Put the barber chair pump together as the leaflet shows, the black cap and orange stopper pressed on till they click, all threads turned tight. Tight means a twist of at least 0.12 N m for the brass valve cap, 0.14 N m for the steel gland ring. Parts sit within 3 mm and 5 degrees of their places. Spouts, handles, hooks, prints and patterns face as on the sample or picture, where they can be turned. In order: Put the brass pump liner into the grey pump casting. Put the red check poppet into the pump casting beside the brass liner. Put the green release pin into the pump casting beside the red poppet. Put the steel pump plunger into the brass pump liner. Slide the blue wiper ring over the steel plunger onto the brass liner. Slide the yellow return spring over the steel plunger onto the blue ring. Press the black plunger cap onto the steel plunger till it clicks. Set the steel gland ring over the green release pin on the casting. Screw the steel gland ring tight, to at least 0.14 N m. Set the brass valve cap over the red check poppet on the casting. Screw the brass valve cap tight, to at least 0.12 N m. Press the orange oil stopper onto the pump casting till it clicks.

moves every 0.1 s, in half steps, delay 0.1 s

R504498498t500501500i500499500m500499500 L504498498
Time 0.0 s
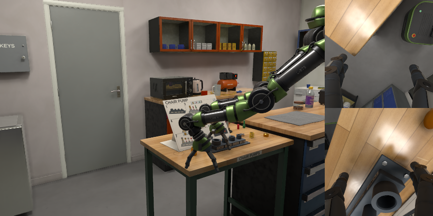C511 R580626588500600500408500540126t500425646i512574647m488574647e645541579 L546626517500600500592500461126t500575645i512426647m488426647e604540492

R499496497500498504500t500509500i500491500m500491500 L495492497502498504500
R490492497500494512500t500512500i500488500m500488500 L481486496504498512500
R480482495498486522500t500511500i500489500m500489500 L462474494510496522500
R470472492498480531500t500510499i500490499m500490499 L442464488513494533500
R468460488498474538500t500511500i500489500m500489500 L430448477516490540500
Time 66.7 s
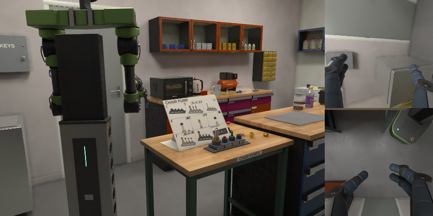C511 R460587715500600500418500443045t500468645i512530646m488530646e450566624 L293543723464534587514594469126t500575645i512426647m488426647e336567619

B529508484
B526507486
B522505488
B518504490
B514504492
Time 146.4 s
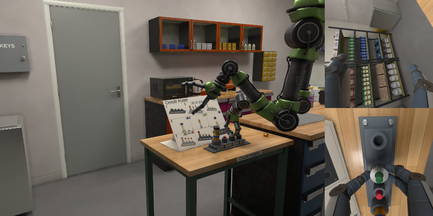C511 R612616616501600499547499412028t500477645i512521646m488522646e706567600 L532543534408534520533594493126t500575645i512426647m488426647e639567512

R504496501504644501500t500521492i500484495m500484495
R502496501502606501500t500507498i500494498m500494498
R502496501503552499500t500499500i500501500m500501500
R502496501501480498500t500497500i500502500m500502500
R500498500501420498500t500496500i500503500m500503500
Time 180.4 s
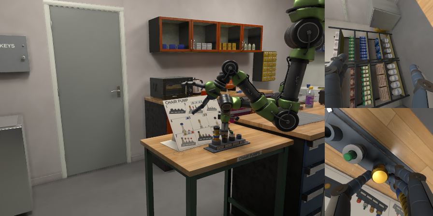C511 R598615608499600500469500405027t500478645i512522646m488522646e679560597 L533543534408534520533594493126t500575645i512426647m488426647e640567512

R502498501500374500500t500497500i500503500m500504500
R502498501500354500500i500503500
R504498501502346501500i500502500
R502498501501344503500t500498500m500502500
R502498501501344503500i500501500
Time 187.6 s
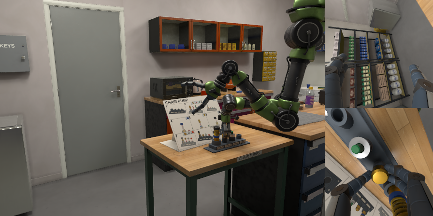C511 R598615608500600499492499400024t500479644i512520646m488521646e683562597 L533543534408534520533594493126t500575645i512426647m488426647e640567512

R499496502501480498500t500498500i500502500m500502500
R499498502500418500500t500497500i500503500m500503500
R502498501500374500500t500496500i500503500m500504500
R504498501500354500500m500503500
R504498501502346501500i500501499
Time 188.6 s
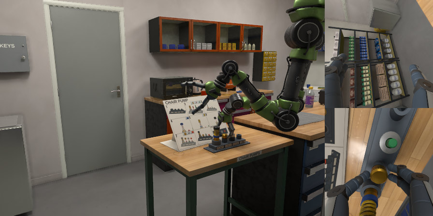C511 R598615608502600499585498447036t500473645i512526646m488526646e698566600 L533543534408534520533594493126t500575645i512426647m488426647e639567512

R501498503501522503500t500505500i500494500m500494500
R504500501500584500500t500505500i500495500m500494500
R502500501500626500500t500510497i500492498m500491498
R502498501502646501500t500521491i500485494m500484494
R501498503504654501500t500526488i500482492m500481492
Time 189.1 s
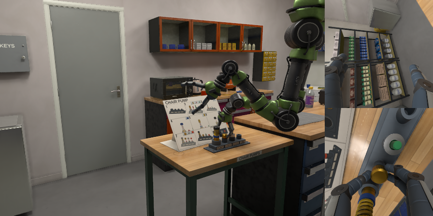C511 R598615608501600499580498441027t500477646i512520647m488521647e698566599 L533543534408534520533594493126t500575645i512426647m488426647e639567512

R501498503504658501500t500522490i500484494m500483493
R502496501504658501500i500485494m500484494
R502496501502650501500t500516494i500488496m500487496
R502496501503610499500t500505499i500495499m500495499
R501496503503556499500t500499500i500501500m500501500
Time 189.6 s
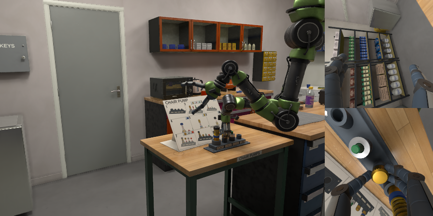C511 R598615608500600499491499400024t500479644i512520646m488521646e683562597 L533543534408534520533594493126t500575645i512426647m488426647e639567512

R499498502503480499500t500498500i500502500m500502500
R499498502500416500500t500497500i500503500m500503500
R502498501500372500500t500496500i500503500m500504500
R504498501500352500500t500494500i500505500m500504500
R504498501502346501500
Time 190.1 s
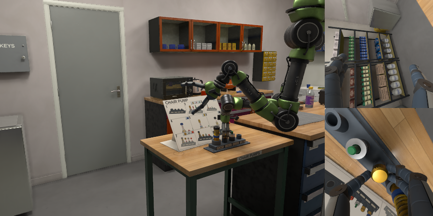C511 R597615608500600499499499400032t500475645i512525647m488525647e684562597 L532543534408534520534594493126t500575645i512426647m488426647e639567512

R502498501501344503500
R500498500501344503500i500501500
R500496500501352504500
R497496501501390504500
hold
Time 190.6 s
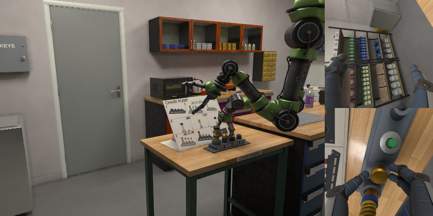C511 R598615608502600499585498448040t500471645i512528647m488527647e698566600 L533543534408534520533594493126t500575645i512426647m488426647e639567512

hold
hold
hold
hold
R504498501500502500500t500503501i500495500m500495500
R504498499500510500500t500511501i500489500
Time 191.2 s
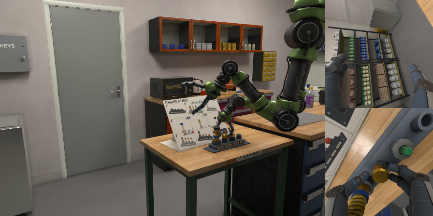C511 R597615608500600500596500473040t500471645i512528647m488527647e700566600 L532543534408534520533594493126t500575645i512426647m488426647e639567512

R506500500500550500500t500510500i500494500m500494500
R504500499500592500500t500506500i500494500m500499500
R504500501500630500500t500505498i500496499m500496499
R502498501502646501500t500514494i500489496m500489496
R502498501502654501500t500522490i500484494m500483494
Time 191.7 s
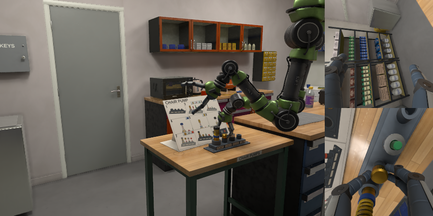C511 R598615608501600499580499441028t500477646i512521647m488523647e698566599 L532543534408534520533594493126t500575645i512426647m488426647e639567512

R502498501502656501500t500523490i500483494
R502496501502658501500t500524490i500482493m500482494
R502496501503650499500t500518493i500486495m500486496
R502496501503610499500t500506498i500495499m500495499
R500496500503556499500t500499500i500501500m500501500
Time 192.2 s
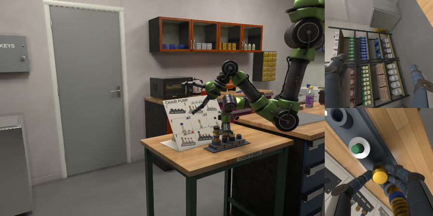C511 R598615608500600499492499400024t500480645i512520646m488522646e683562597 L533543534408534520533594493126t500575645i512426647m488426647e640567512

R499496502502480501500t500497500i500502500m500502500
R499498502500416500500t500497500i500503500m500503500
R502498501500372500500t500496500i500503500m500504500
R502498501500352500500t500495500i500505499
R504498499502346501500
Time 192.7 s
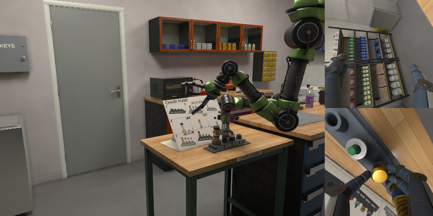C511 R597615608500600499500499400033t500475645i512524647m488525647e684562597 L532543534408534520533594493126t500575645i512426647m488426647e640567512

R502498501501344503500i500503500
R502498501501344503500m500501500
R499498502501352504500t500503500i500497500m500496500
R499496502501394504500t500510500i500489500m500495500
R499496502501448504500i500490500
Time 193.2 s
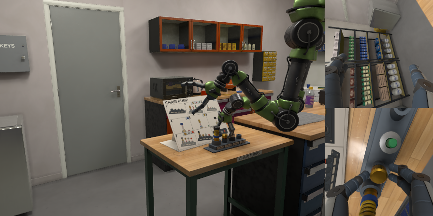C511 R598615608502600499585498448039t500472645i512528647m488527647e698566600 L532543534408534520533594493126t500575645i512426647m488426647e639567512

R501498503501522503500t500504500i500495500m500495500
R504500501500584500500t500500501i500499500m500499500
R504500501500626500500t500510496i500491497m500492497
R502498501502646501500t500522491i500484494m500485495
R502498501502654501500t500528487i500480492m500480493
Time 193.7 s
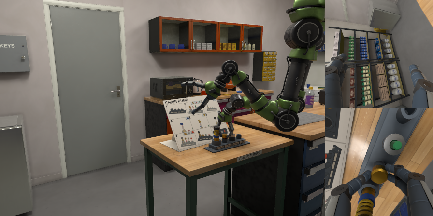C511 R598615608501600499580499440027t500477646i512520647m488522646e698566599 L533543534408534520533594493126t500575645i512426647m488426647e639567512

R502496501504656501500
R502496501504658501500i500480492m500480493
R502496501504650499500t500520492i500484495m500485495
R502496501503610499500t500507498i500494499m500495499
R501496503503556499500t500499500i500501500m500501500
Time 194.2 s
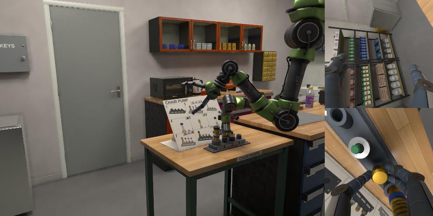C511 R598615608500600499492499400024t500479644i512520646m488521646e683562597 L533543534408534520533594493126t500575645i512426647m488426647e640567512

R499496502500480500500t500498500i500502500m500502500
R499498502500416500500t500497500i500503500m500503500
R502498501500372500500t500496500i500503500m500504500
R502498501500352500500t500495500i500505499
R504498501502346501500i500505499m500503500
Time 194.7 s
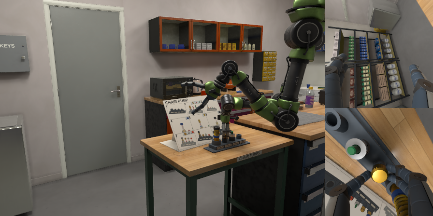C511 R597615608500600499500499400032t500475645i512524647m488525646e684562597 L532543534408534520533594493126t500575645i512426647m488426647e639567512

R502498501501344503500i500503500
R502498501501344503500
R499496502501352504500t500503500i500497500m500496500
R499496502501394504500t500507500i500493500m500494500
R499496502501448504500t500507499i500495499m500495499
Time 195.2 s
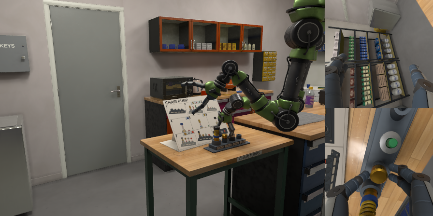C511 R598615608502600499585498448039t500472645i512528646m488527646e698566600 L532543534408534520533594493126t500575645i512426647m488426647e639567512

R501498503501522503500t500501500i500498500m500498500
R504500501500584500500i500496500m500501500
R504500501500626500500
R502498501502646501500i500496500
R499496502504654501500t500504499m500497499
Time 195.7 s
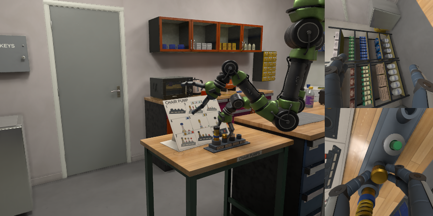C511 R598615608501600499580498440031t500475645i512521646m488524646e698566599 L532543534408534520533594493126t500575645i512426647m488426647e639567512

R499496502504656501500t500515495i500490497m500488497
R501496503504658501500t500525490i500482493m500480494
R501496503502650501500t500520492i500484494m500484495
R501496503503610499500t500505499i500495499m500495499
R499496502503556499500t500497501i500501500m500502500
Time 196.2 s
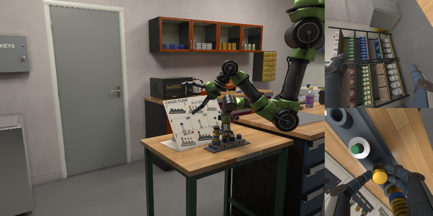C511 R598616608500600499492499400025t500479644i512520646m488521646e683562597 L532543534408534520533594493126t500575645i512426647m488426647e639567512

R499496502503480499500t500495501i500503500m500504500
R499498502500416500500t500494500i500503500m500505500
R502498501500372500500i500502500
R504498501500354500500t500498500m500502500
R504498499502346501500
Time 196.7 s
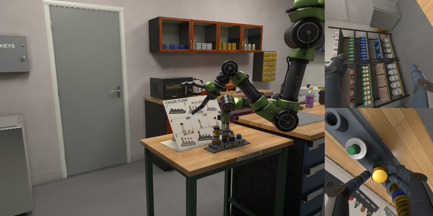C511 R597615608500600499500499400036t500473645i512524647m488526646e684562597 L532543534408534520534594493126t500575645i512426647m488426647e640567512

R502498501501344503500i500503500
R502498501501344503500
R499496502501352504500t500499501m500501501
R499496502501390504500
hold
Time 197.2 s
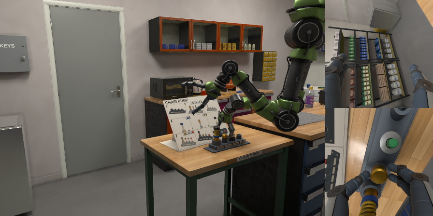C511 R598616608502600499585498448038t500472645i512527647m488527646e698566600 L533543534408534520533594493126t500575645i512426647m488426647e639567512

hold
R502498501
hold
hold
R502498501500502500500t500505500i500495500m500495500
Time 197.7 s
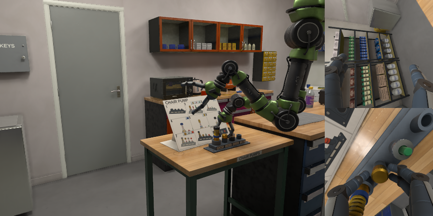C511 R597615608500600500596500473039t500471646i512527647m488528647e701566600 L532543534408534520533594493126t500575645i512426647m488426647e639567512

R502498501500510500500m500494500
R504500499500548500500t500506500i500494500m500494500
R504500499500592500500t500506500i500494500m500494500
R504500499500630500500t500501499i500499499m500498499
R502498501502648501500t500510496i500494497m500492497
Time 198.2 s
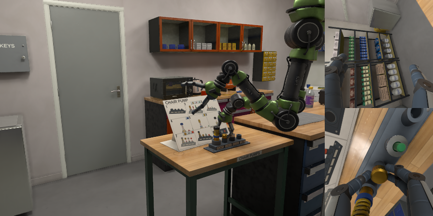C511 R598615608501600499586499449028t500477646i512521647m488522647e699566600 L533543534408534520533594493126t500575645i512426647m488426647e639567512

R502498501502654501500t500519492i500487495m500486495
R501498503504656501500t500528487i500481493m500480492
R502496501502658501500t500528487i500480493m500479492
R502496501502650501500t500521491i500485495m500483494
R502494501502610501500t500506498i500495498m500494498
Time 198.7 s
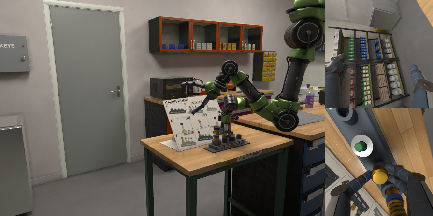C511 R598616608500600499501499400024t500479644i512520646m488521646e686563598 L532543534408534520533594493126t500575645i512426647m488426647e639567512

R499496502503554499500t500498500i500501500m500501500
R499496502503478499500t500497500i500502500m500502500
R499496502500416500500t500496500i500503500m500503500
R502498501500374500500t500496500i500503500m500504500
R502498501500354500500m500503500
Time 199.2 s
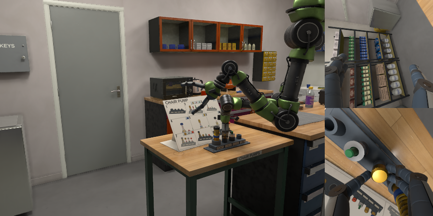C511 R598615608500600500490500400032t500475644i512524646m488524646e681561597 L532543534408534520534594493126t500575645i512426647m488426647e640567512

R502498501500346500500
R502498501499344502500t500499501i500502500m500502500
R502498501501344503500t500498501
R500498500501352504500t500502501i500497501m500496500
R499496502502392505500t500504500
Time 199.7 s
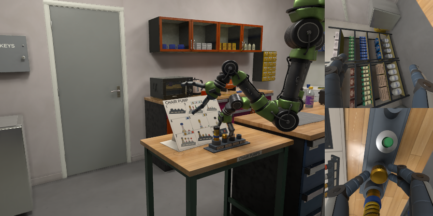C511 R598616608502600499579498439038t500472645i512526646m488527647e696565599 L532543534408534520533594493126t500575645i512426647m488426647e639567512

R499496502501446504500i500496500m500495500
R501498503501522503500t500505500i500495500m500495500
R502500501499584502500t500504500i500495500m500499500
R502500501500626500500t500499500i500499500
R502498501502646501500t500510496i500493497m500491497
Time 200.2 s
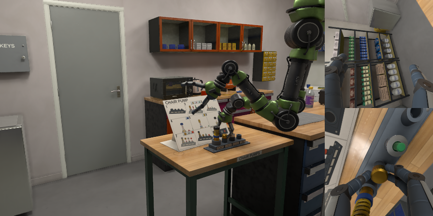C511 R598615608501600500586499448028t500477646i512521647m488523647e699566600 L533543534408534520533594493126t500575645i512426647m488426647e639567512

R501498503502654501500t500521491i500485494m500483494
R501496503504658501500t500529486i500479491m500478491
R501496503504658501500t500527487
R502494501504650501500t500520492i500484495m500483495
R502494501502610501500t500507498i500494498m500494498
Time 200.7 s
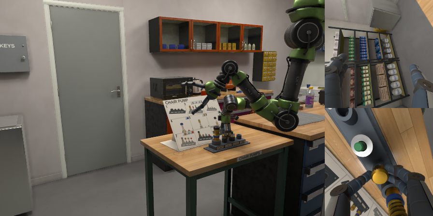C511 R598616608500600499501499400024t500479644i512520646m488521646e686563598 L532543534408534520533594493126t500575645i512426647m488426647e639567512

R501494503503556499500t500499500i500501500m500501500
R499496502501480498500t500497500i500502500m500502500
R499496502500416500500t500496500i500503500m500503500
R502498501500372500500t500496500i500503500m500503500
R504498501500352500500
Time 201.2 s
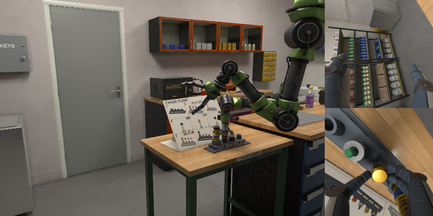C511 R597616608500600499490499400032t500475644i512524646m488524646e681561597 L532543534408534520534594493126t500575645i512426647m488426647e640567512

R504498501502346501500t500499500
R502498501501344503500i500502500m500502500
R500498500501344503500t500499501i500502500m500502500
R499498502501352504500t500502501i500496500m500496500
R499496502501392504500t500508501
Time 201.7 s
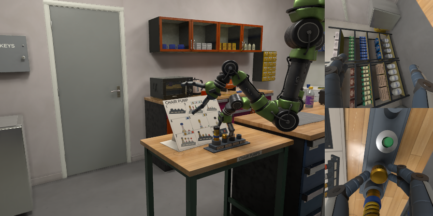C511 R598616608502600499580498440037t500473645i512526647m488527646e696565599 L533543534408534520533594493126t500575645i512426647m488426647e639567512

R499496502501446504500t500504500
R501498503501522503500t500504500i500495500m500495500
R504498501500584500500t500501500i500499500m500499500
R504498501500626500500t500512496i500492497m500492497
R502498501502648501500t500523490i500485494m500484494
